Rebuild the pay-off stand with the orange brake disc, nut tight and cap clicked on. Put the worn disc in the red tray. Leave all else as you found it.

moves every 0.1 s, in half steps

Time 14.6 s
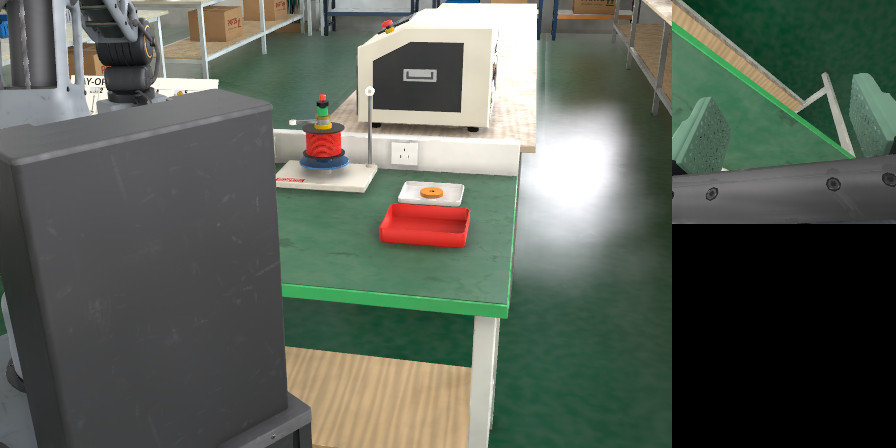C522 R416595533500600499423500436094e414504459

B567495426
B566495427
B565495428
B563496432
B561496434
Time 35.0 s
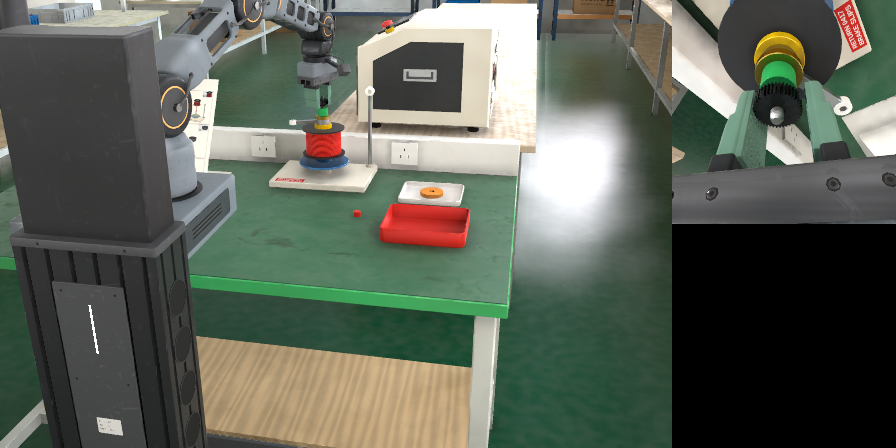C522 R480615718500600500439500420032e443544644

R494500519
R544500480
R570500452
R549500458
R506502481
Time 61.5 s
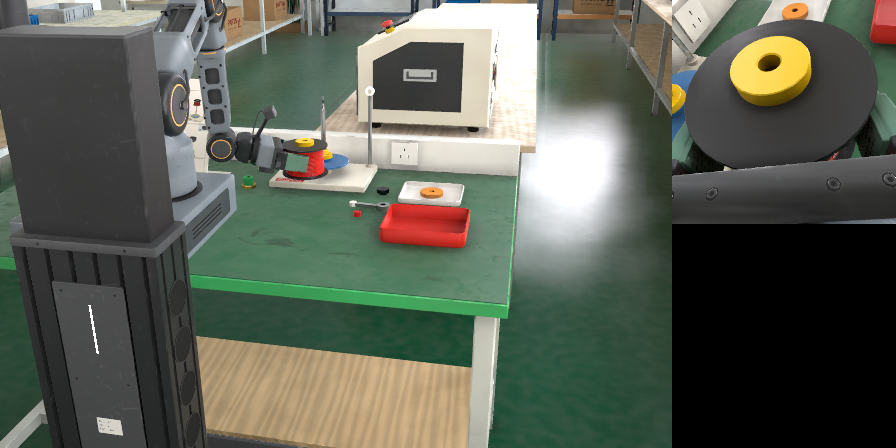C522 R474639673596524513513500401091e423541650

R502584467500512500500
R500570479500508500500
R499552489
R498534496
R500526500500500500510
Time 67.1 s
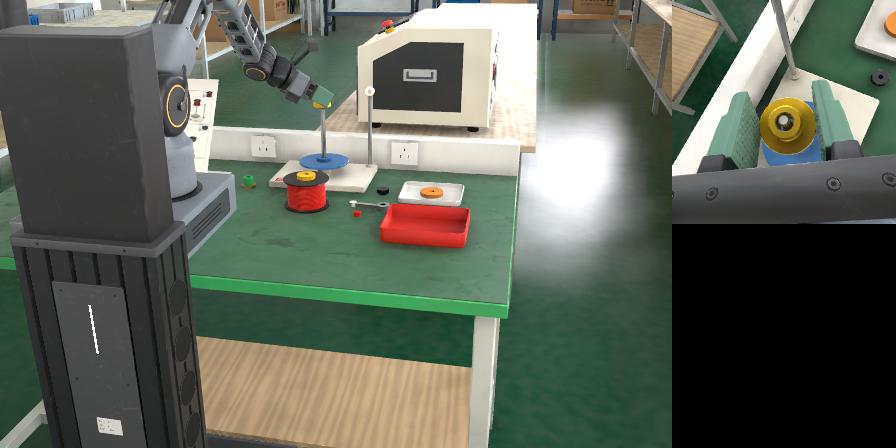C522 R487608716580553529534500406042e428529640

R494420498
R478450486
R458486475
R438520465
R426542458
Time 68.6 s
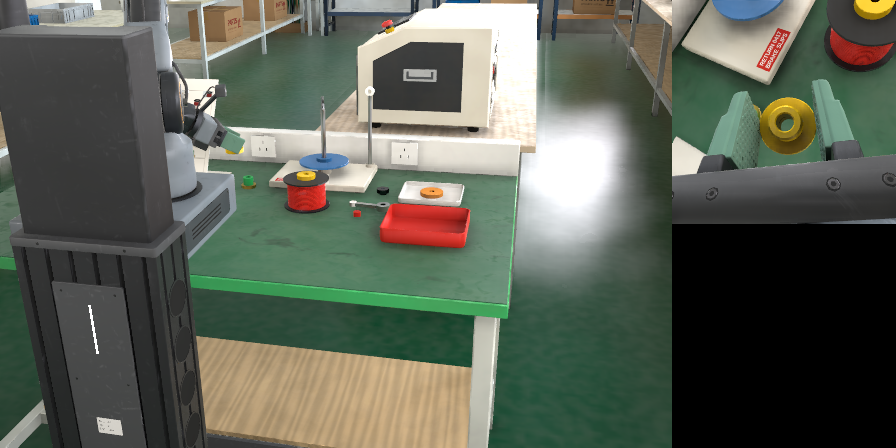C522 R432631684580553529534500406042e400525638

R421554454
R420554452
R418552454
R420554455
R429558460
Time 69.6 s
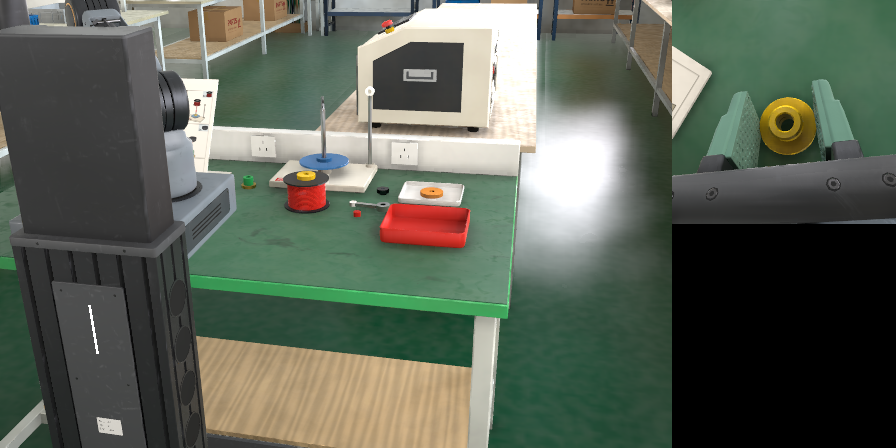C522 R403659667580553528533500406042e370548643

R500514500
hold
hold
hold
hold
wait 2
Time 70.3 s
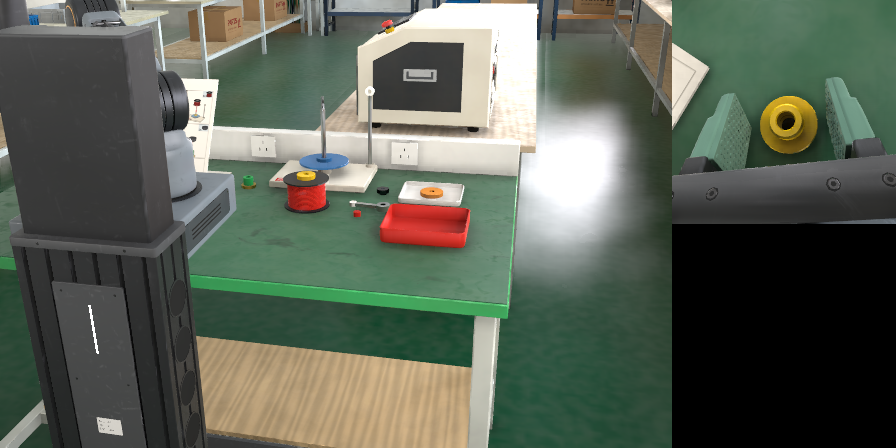C522 R403660667580553528533500406060e370550643

R484484491
R469466487500500500496
R483454496
R514454512
R553458530
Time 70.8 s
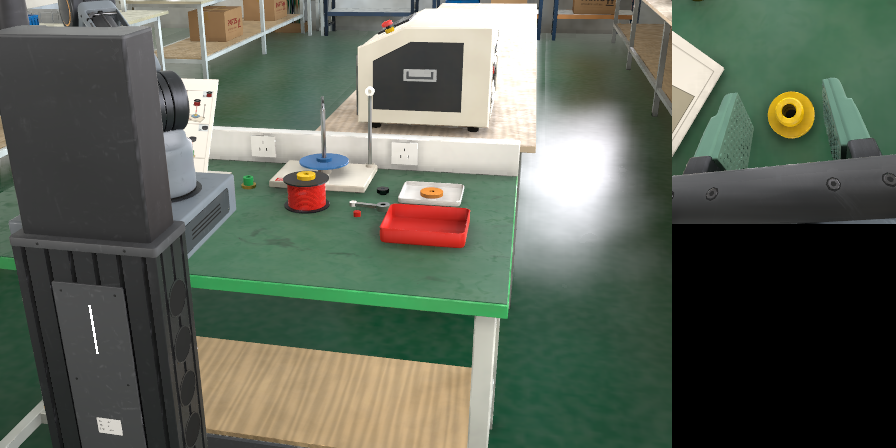C522 R401652667580553528533500406056e370542639

R581462541
R593464545
R593464545
R593464545
R593464545
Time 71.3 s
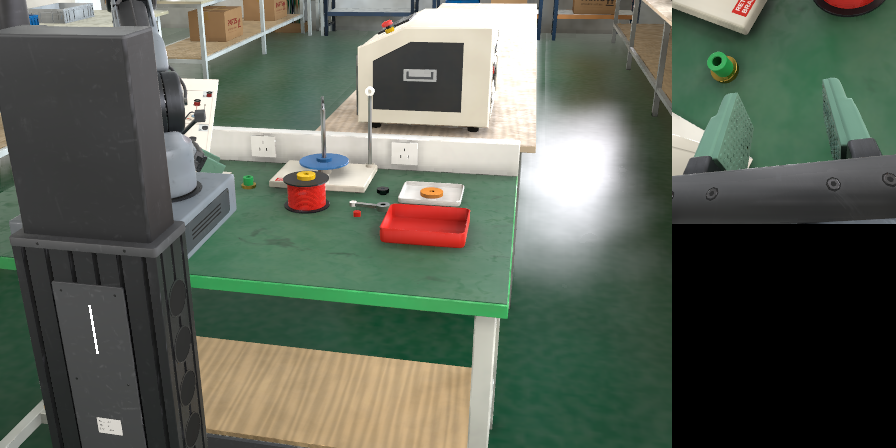C522 R425642678580553528533500406056e391533643

R593464548
R593464548
R594464547
R594464547
R593464548
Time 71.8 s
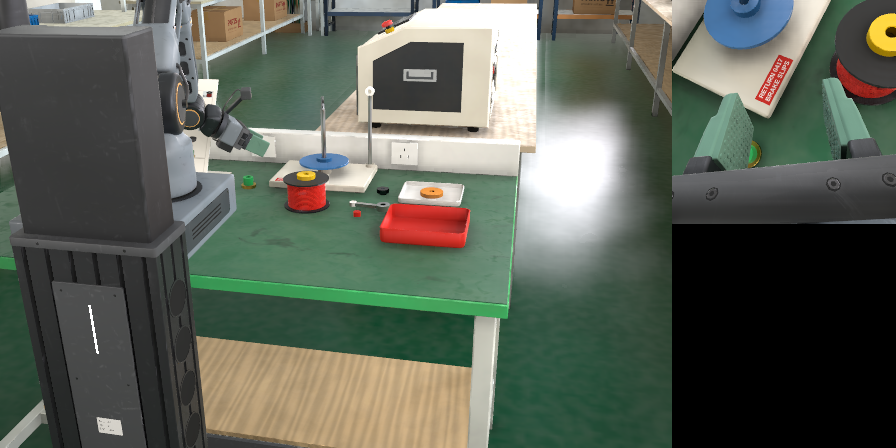C522 R450632691580554528533500406056e410528642

R593466548
R592478552
R588496557
R574530561501498498500
R557556559
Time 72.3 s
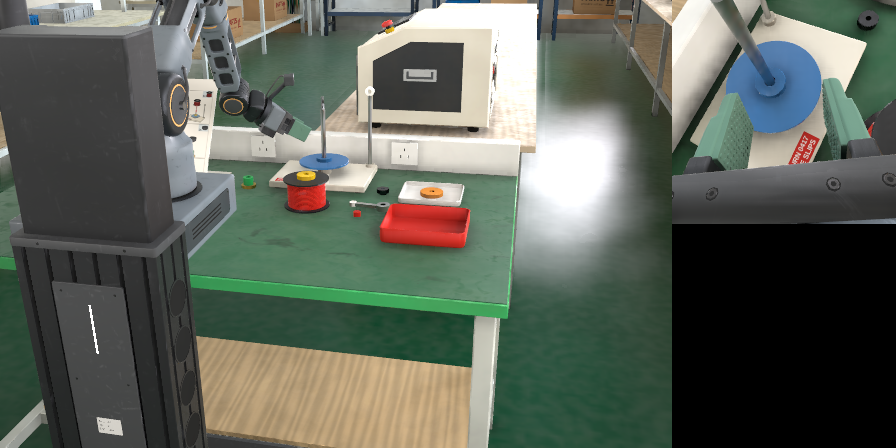C522 R474630706580553528533500406056e424534644

R533564547
R512554532
R503532515
hold
hold
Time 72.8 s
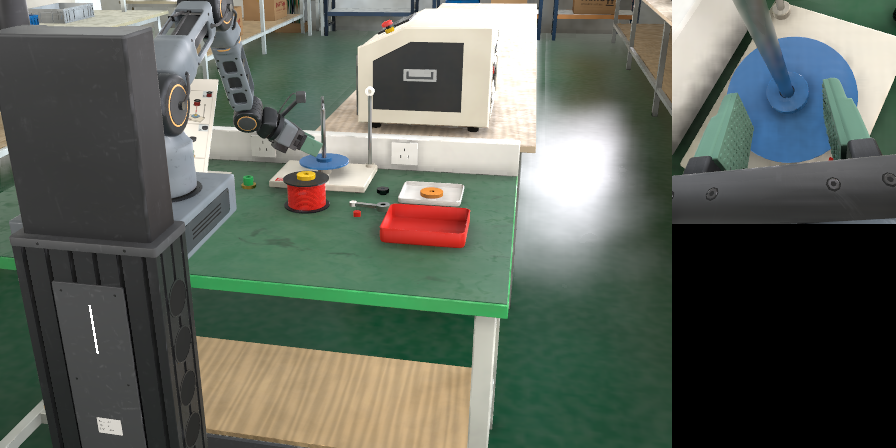C522 R479641713580553528534500406056e427545651

hold
R515514507
R532526512
R538526514
R532518512500500500474
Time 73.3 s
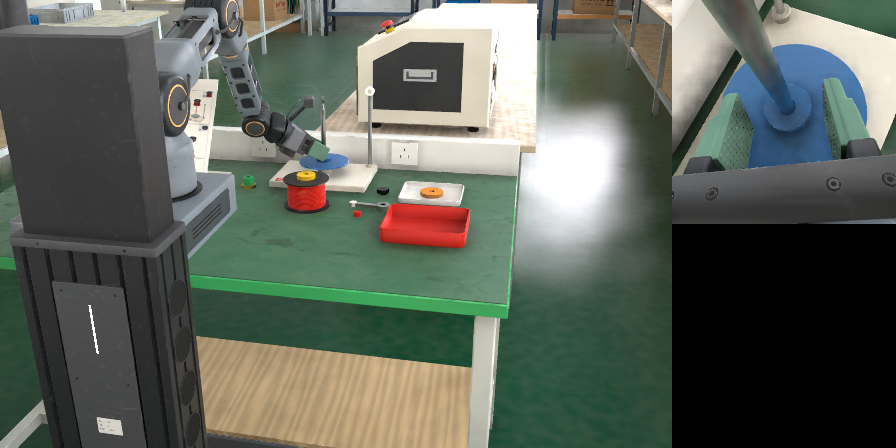C522 R484645715580553529534500406056e430550652

R519510506
R507504504
R502500501
R500500500
hold
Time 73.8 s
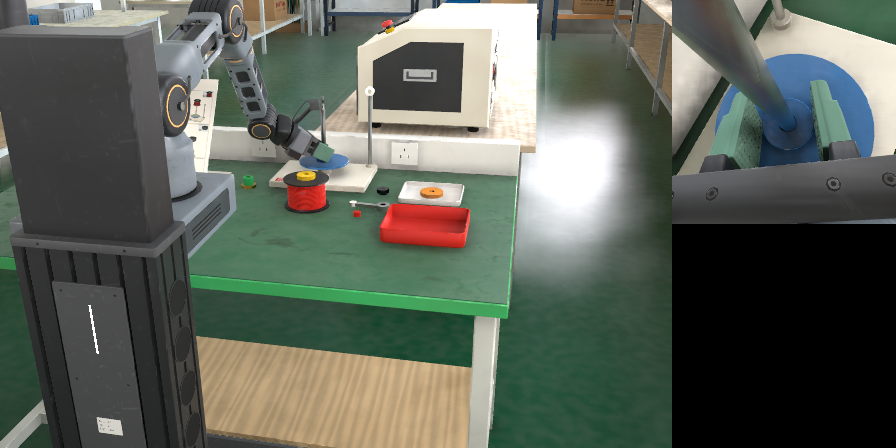C522 R487647716580553528534500406039e432553653

hold
hold
hold
R500474500
R500446500
R500424500
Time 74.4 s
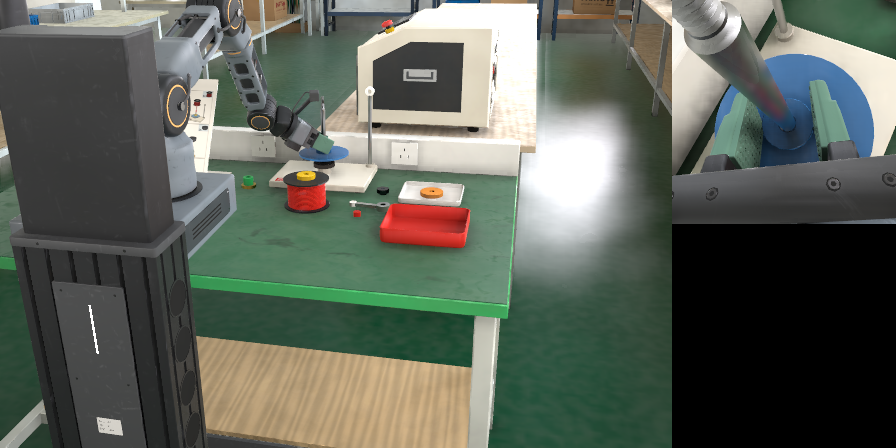C522 R487639716580553528534500406039e431548651

R500418500
R500412500
R500410500
R500412500
R500412500
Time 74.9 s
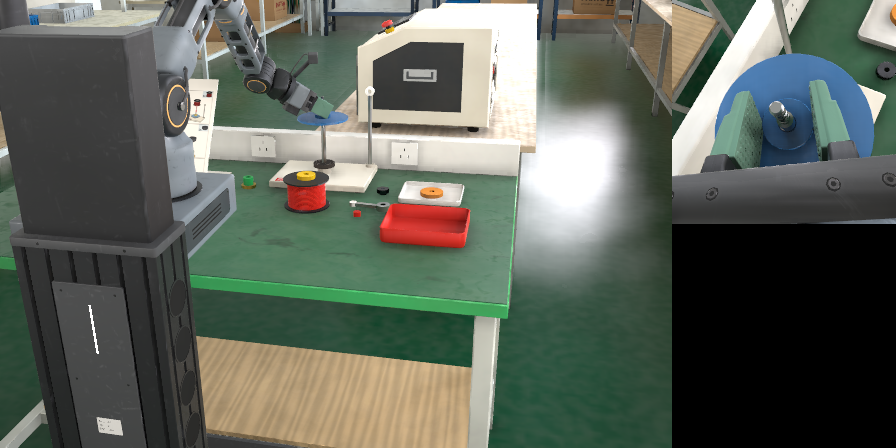C522 R487616716580553528534500406039e428533643

R500412500
R497414497
R488422490
R473434479
R449462459
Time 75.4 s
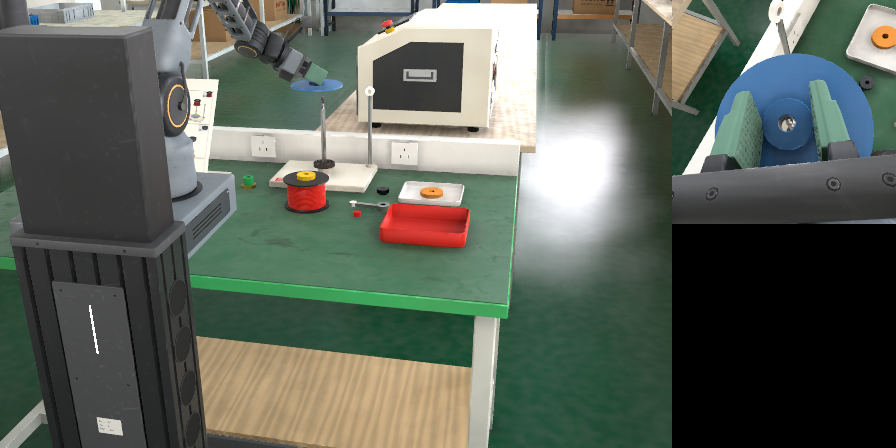C522 R482595712580553529534500406039e424521632

R429492442500502500500
R424516435500504500500
R425530433500506500500
R431546436500508500500
R436560440499508502500
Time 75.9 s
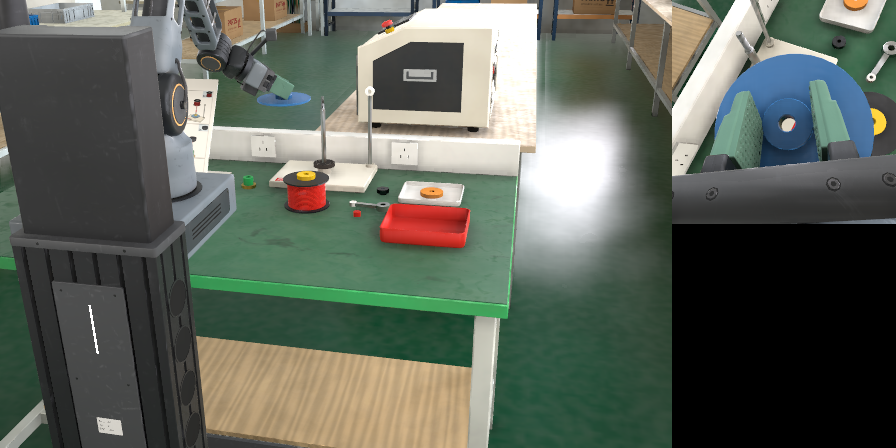C522 R462602695581553525530500404039e415514624

R445572445499510502500
R452580448500512500500
R454586450500512500500
R455586451500512500500
R457586452500512500500
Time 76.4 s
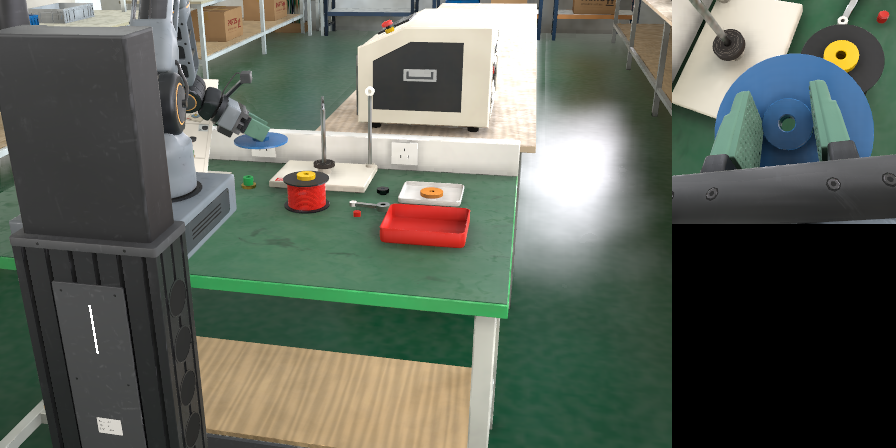C522 R449624681583553517519500402039e409520634

R457586452499512502500
R457584452499510502500
R457582452500510500500
R464582459500510500500
R472580468499508502500
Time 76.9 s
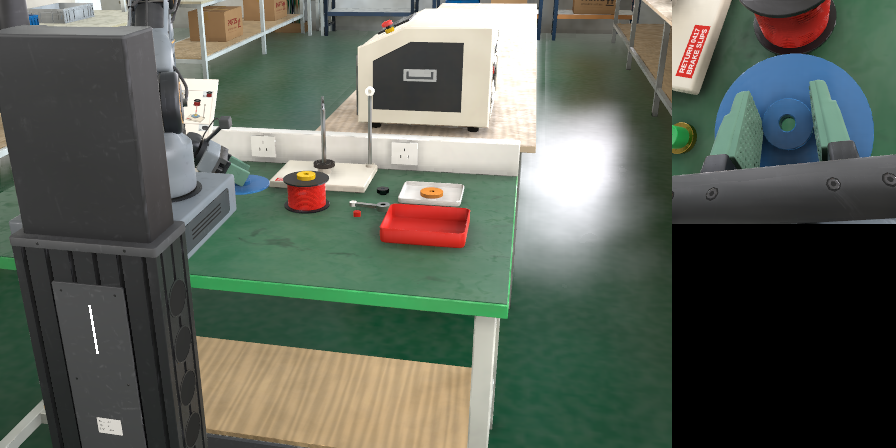C522 R438647669585553508510500400039e400536647

R483570480499504502500
R492554491
R497538497
R500524500502500501517
R500512500
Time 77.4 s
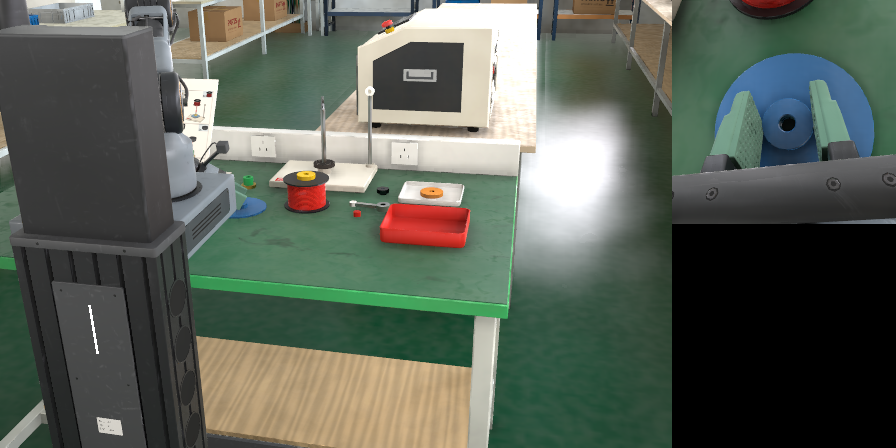C522 R437659667585553507508500400039e397548653

hold
hold
hold
R500502500
hold
hold
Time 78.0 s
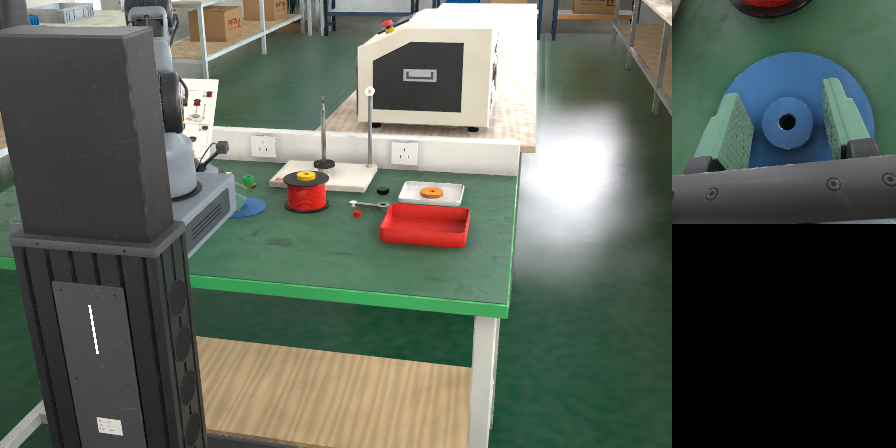C522 R437659667584553507508500400056e396548653

hold
hold
R482484500
R466466500500500500516
R477446509500498500500
R502436520500496500500
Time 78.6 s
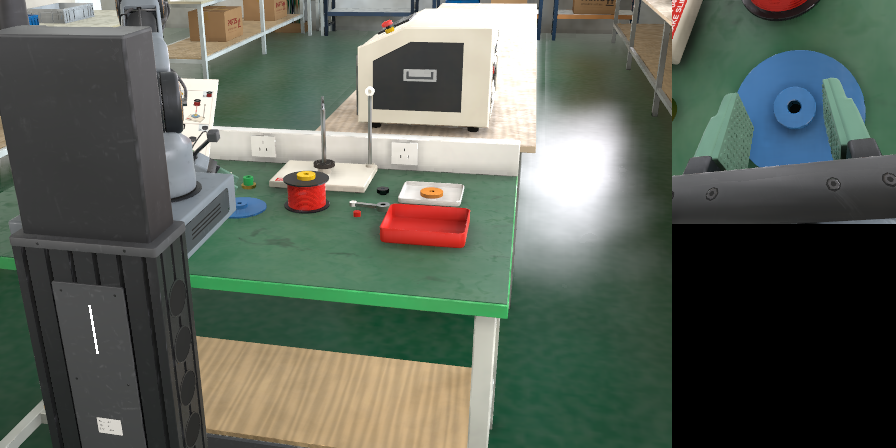C522 R432650668584553508510500400056e393542650

R534432534500492500500
R557430544500490500500
R569432546500490500500
R570432547500490500500
R567432547501488498500
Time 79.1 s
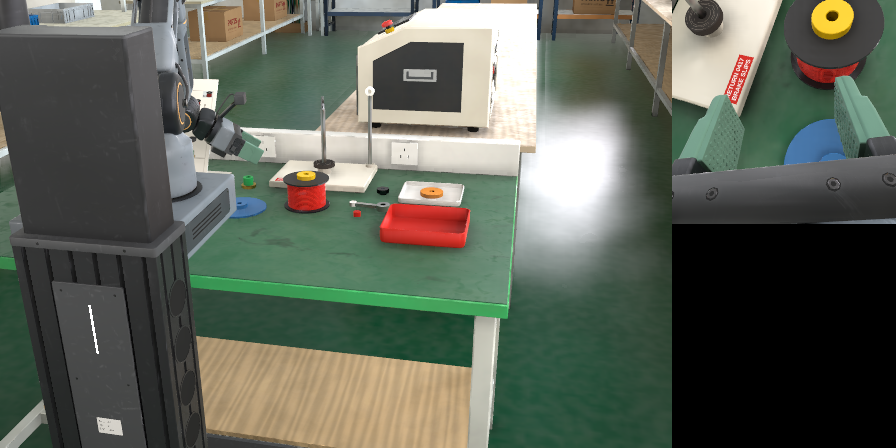C522 R448632680583554516519500402072e407528641

R567432547501488498500
R571436550500490500500
R571444553500490500500
R571472561501488498500
R569504567501488498500
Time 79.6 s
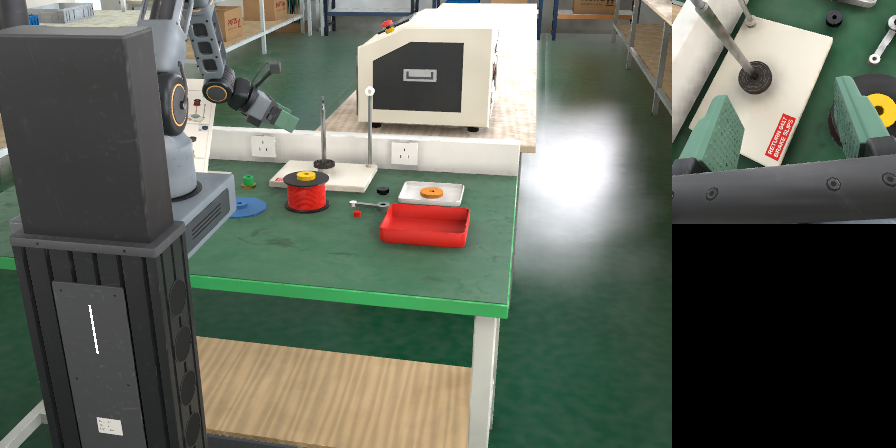C522 R468619695581553525529500404072e418522635

R555544565500492500500
R537574558500494500500
R527590552
R522592548501498498500
R516578537
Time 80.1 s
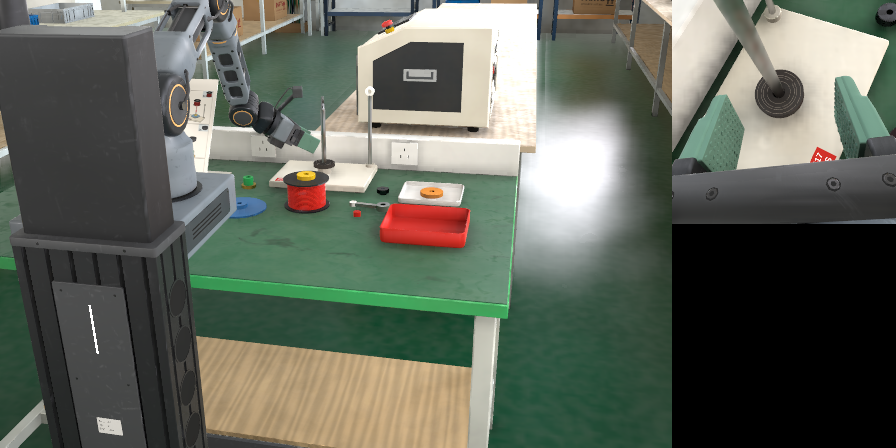C522 R478639710580553527532500405072e426541649

R509558526500496500500
R504532514
hold
hold
hold
hold
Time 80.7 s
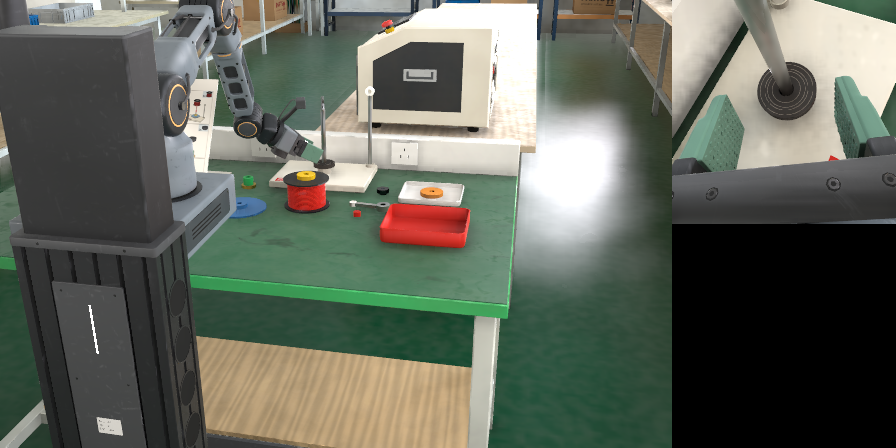C522 R478645713580553529534500406072e427548652

R518514507
R534526513
R538526514
R532518512502500501478
R520510507
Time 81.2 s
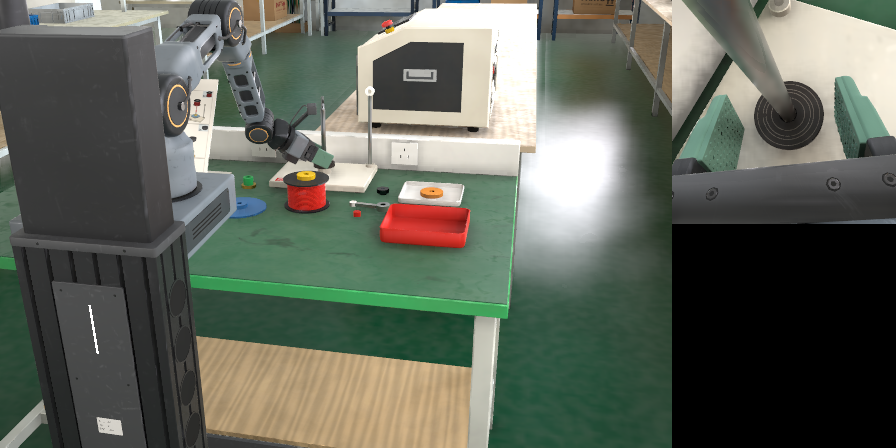C522 R486650716580553529534500406072e431554654

R507506504500500500500
R502500501
hold
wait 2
R499500502500500500495
hold
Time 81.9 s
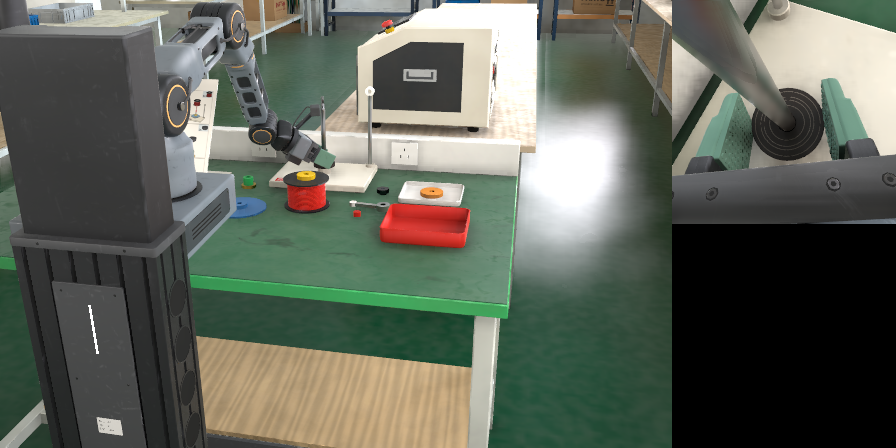C522 R487650716580553528534500406054e432555654

hold
R500472500
R500442500
R499420502
R499414502
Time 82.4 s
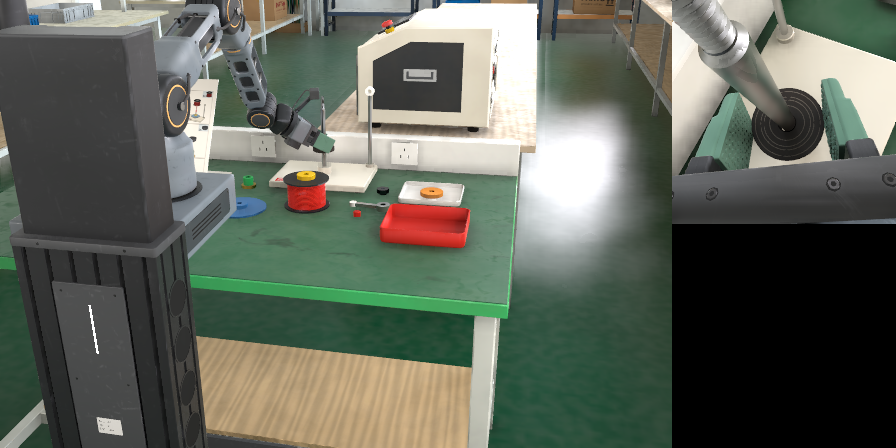C522 R487638716580553528534500406054e431547651

R500410500
R500408500
R500406500
R500408500
R499408502
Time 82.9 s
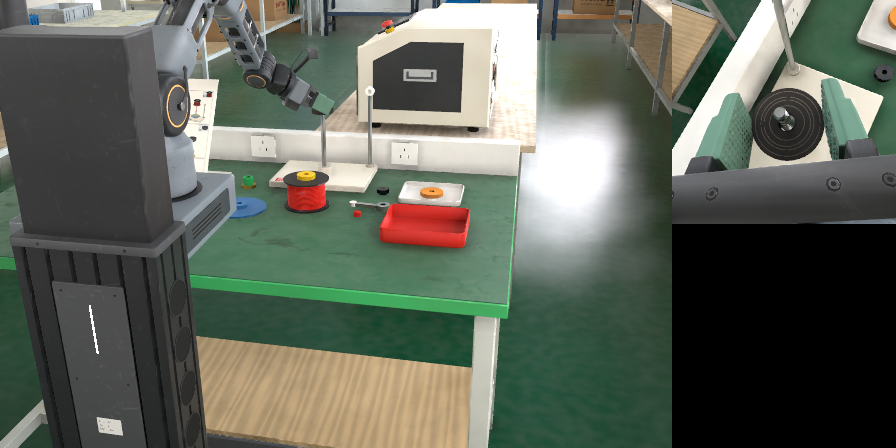C522 R487613716580553529534500406054e428531641

R501412498
R509424487500502500500
R521446473500506500500
R539484449500510503500
R552518426500514503500
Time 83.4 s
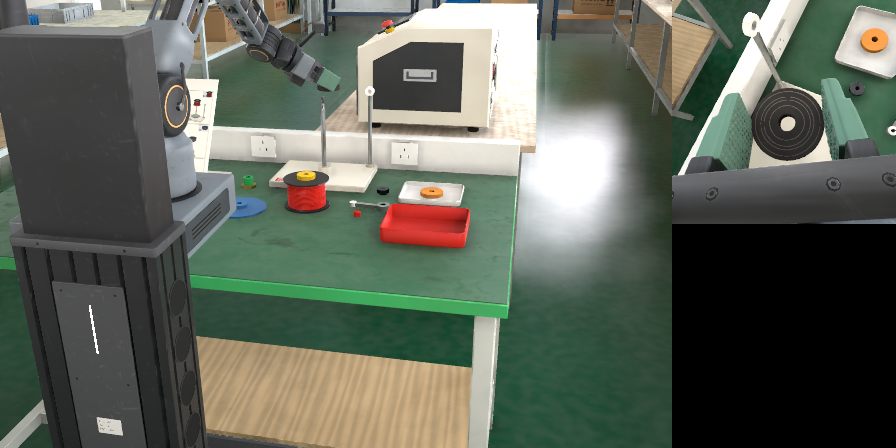C522 R493600707580554524529501404054e428522632

R560536414500516503500
R561540413497518503500
R561540413497518503500
R560540414499516504500
R561540413499516504500
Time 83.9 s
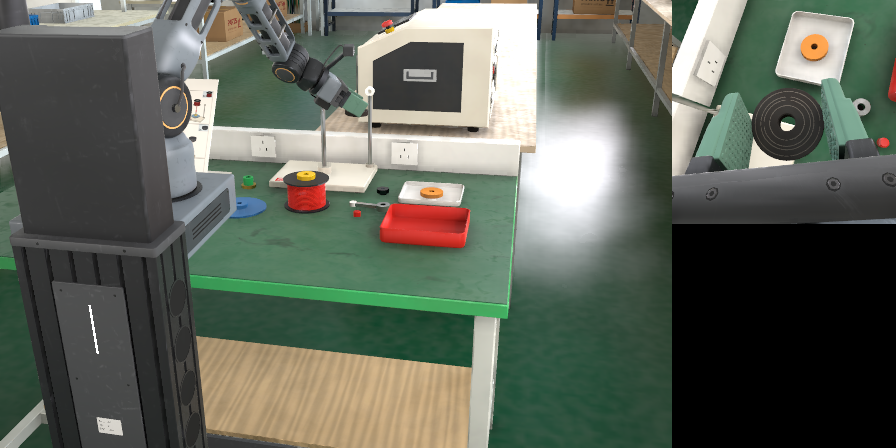C522 R510610684581557511514500401054e436522628

R561540413500516503500
R560540414500516503500
R559538413499518504500
R560538412499518504500
R561540413500516503500
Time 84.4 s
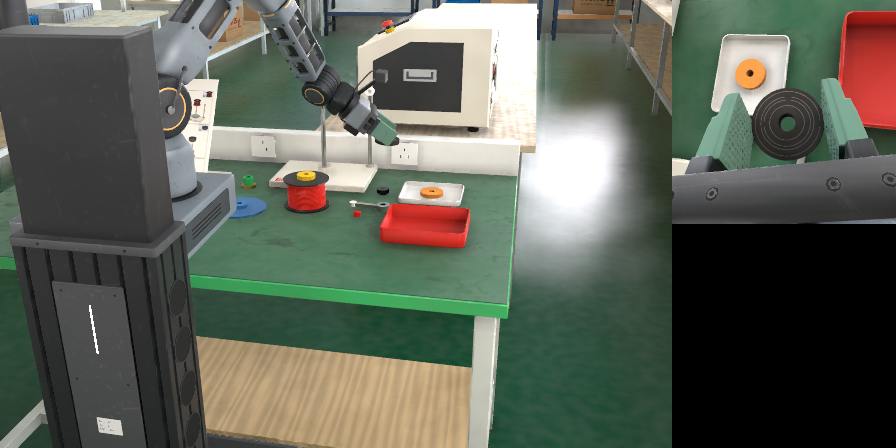C522 R527621660580560498498500400054e448525623

R560540414500516503500
R560538414500516503500
R559538413500516503500
R559538413500516503500
R560538414500516503500
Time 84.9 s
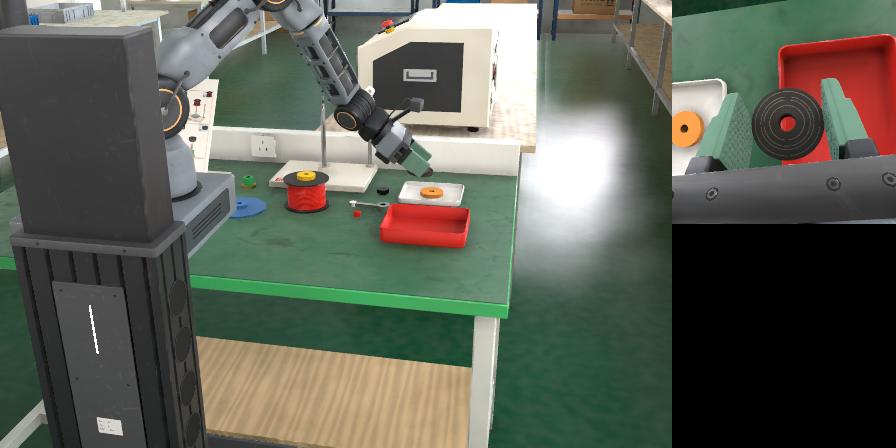C522 R543632636577563487482500402054e461532617

R556538416500516503500
R547532430500514503500
R534522448500510503500
R518510473
hold
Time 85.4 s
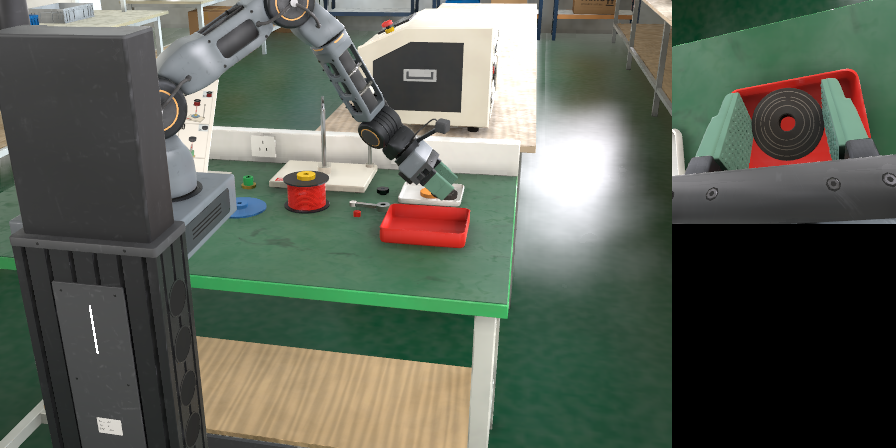C522 R553639622574564480474500404054e470538610

hold
R499500502
R500500500
R497514500
R493540502
R492560501
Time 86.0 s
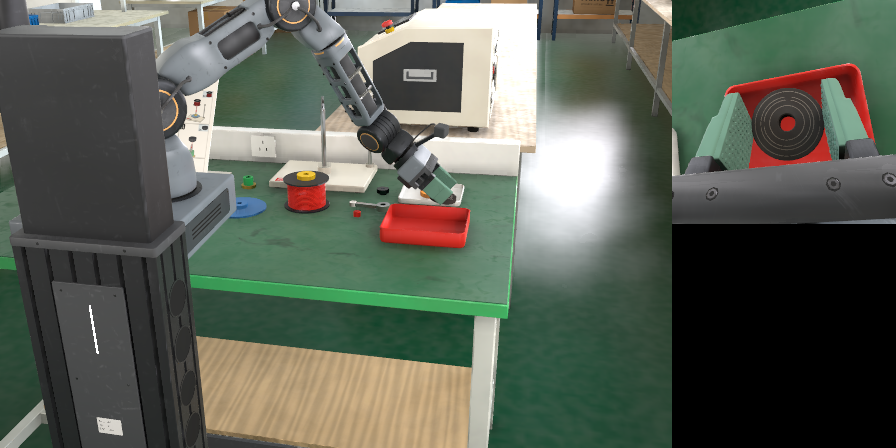C522 R552643622574564480474500404054e471541611

R494568500
R497562500
R497550500
R499536502
R500526500
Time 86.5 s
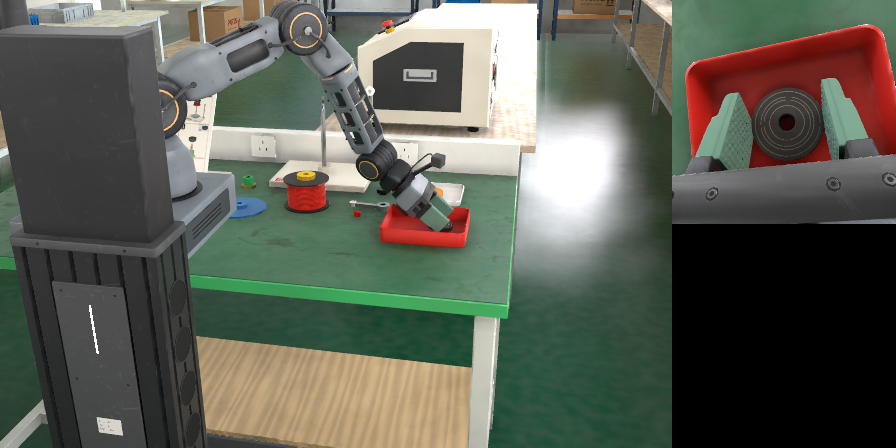C522 R551658622574564480474500404054e476552614

R500516500500500500518
hold
hold
hold
hold
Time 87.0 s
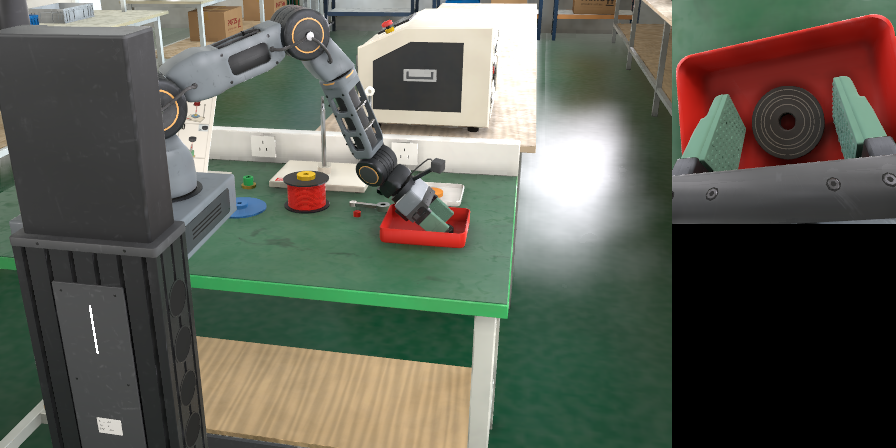C522 R551660622574564480474500404072e476554614

hold
hold
hold
R500476500
R499452502
R499434504
